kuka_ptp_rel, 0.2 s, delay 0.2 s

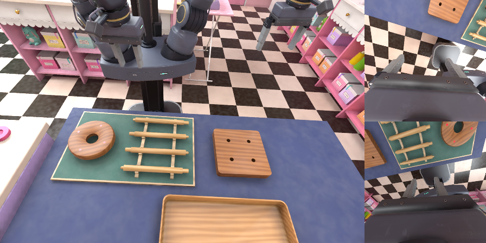R joints -27 23 1 90 -11 77 51, 418 -57 302, -6 10 -99, -33 -94 -8, 46. L joints 14 6 -5 86 -18 82 -17, 392 416 324, 0 0 -100, 0 -100 0, 110. Torso joints 510. Camera 888 -5 610, -60 15 -79, 17 98 6

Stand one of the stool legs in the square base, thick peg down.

R: PTP_REL {A1 2.81, A2 5.26, A3 -1.59, A4 -3.70, A5 4.55, A6 -3.13, A7 5.14}
L: PTP_REL {A1 0.55, A2 0.44, A3 -0.37, A4 -0.79, A5 0.22, A6 0.05, A7 -0.98}
